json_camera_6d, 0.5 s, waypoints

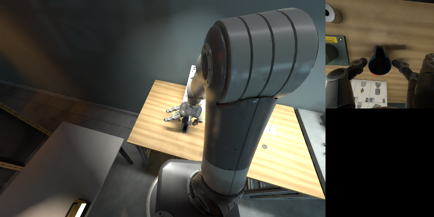R 144 77 793, -2 57 82, -97 -23 13, 69, tips 0 -47 175, 30 122 160, 0 45 178, -30 125 157. Base. Head 4 55. Camera 1606, 0 -58 -82
{"arm": {"position": [0.144, 0.077, 0.793], "rotation": [-0.261, 0.789, -0.557, -0.965, -0.227, 0.131], "gripper": 0.069, "thumb": [0.000, -0.047, 0.175], "index": [0.030, 0.122, 0.160], "middle": [0.000, 0.045, 0.178], "ring": [-0.030, 0.125, 0.157]}, "base": [0.000, 0.000, 0.000], "head": [0.073, 0.955]}

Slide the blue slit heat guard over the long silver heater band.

{"arm": {"position": [0.144, 0.077, 0.794], "rotation": [-0.255, 0.790, -0.558, -0.967, -0.222, 0.128], "gripper": 0.058, "thumb": [0.000, -0.042, 0.175], "index": [0.030, 0.125, 0.157], "middle": [0.000, 0.040, 0.178], "ring": [-0.030, 0.125, 0.157]}, "base": [0.000, 0.000, 0.000], "head": [0.073, 0.955]}
